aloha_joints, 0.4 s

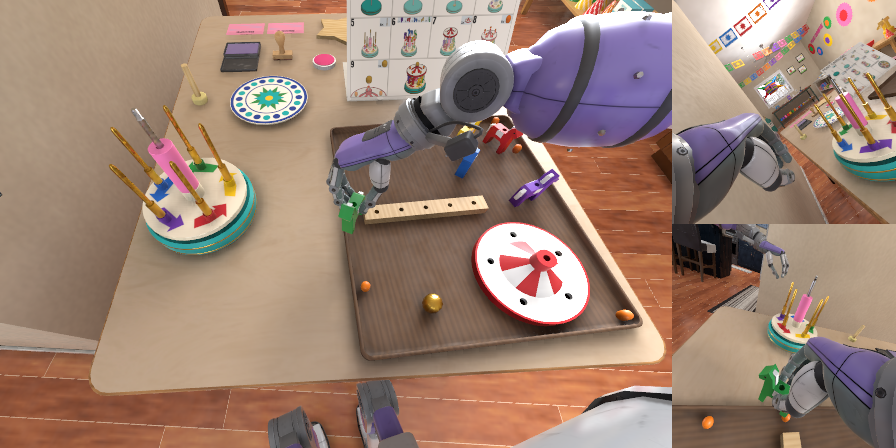R joints 108 69 -89 125 94 -46 -1, 403 -127 846, -21 15 -97, 56 83 0, 15, tips 16 32 124, 21 63 125, 4 61 125, -12 58 121. L joints 96 94 -80 108 148 -16 -67, 518 362 909, 43 -24 -87, -76 42 -50, 10, tips 15 -34 125, 21 -60 126, 4 -59 125, -12 -60 122. Torso joints 341. Base. Head -18 59. Camera 174 -21 1204, 48 -16 -86, -31 -95 0
[1.671, 1.649, -1.390, 1.883, 2.587, -0.279, -1.162, 0.11, 0.015, -0.034, 0.125, 0.021, -0.060, 0.126, 0.004, -0.059, 0.125, -0.012, -0.060, 0.122, 1.882, 1.203, -1.545, 2.182, 1.649, -0.801, -0.021, 0.15, 0.016, 0.032, 0.124, 0.021, 0.063, 0.125, 0.004, 0.061, 0.125, -0.012, 0.058, 0.121, 0.341, 0.000, 0.000, 0.000, -0.318, 1.036]

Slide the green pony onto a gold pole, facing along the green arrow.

[1.671, 1.650, -1.390, 1.884, 2.588, -0.279, -1.162, 0.11, 0.015, -0.034, 0.124, 0.021, -0.060, 0.126, 0.004, -0.060, 0.125, -0.012, -0.061, 0.122, 2.042, 0.970, -1.514, 2.139, 1.391, -0.886, 0.610, 0.00, 0.015, 0.052, 0.117, 0.020, 0.051, 0.121, 0.004, 0.054, 0.122, -0.013, 0.056, 0.121, 0.341, 0.000, 0.000, 0.000, -0.318, 1.036]
